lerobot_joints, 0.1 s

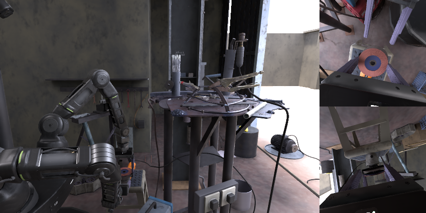R joints -14 93 12 93 -65 -43 -15, 340 321 376, 2 95 -30, -100 2 0, 79. L joints 9 33 -33 124 4 15 50, 344 412 401, 0 0 -100, -100 0 0, 94. Torso joints 218. Camera 535 -714 1059, 3 98 -22, 100 -3 0
{"right_j1.pos": -13.9, "right_j2.pos": 93.4, "right_j3.pos": 12.0, "right_j4.pos": 93.3, "right_j5.pos": -65.3, "right_j6.pos": -43.3, "right_j7.pos": -14.8, "right_grip.pos": 72, "left_j1.pos": 9.5, "left_j2.pos": 32.7, "left_j3.pos": -33.3, "left_j4.pos": 123.8, "left_j5.pos": 4.2, "left_j6.pos": 15.3, "left_j7.pos": 49.6, "left_grip.pos": 85, "t1.pos": 218.1}

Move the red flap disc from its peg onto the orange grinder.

{"right_j1.pos": -13.9, "right_j2.pos": 93.4, "right_j3.pos": 12.0, "right_j4.pos": 93.3, "right_j5.pos": -65.3, "right_j6.pos": -43.3, "right_j7.pos": -14.8, "right_grip.pos": 72, "left_j1.pos": 9.7, "left_j2.pos": 32.8, "left_j3.pos": -33.2, "left_j4.pos": 123.5, "left_j5.pos": 4.2, "left_j6.pos": 15.6, "left_j7.pos": 49.6, "left_grip.pos": 100, "t1.pos": 218.2}
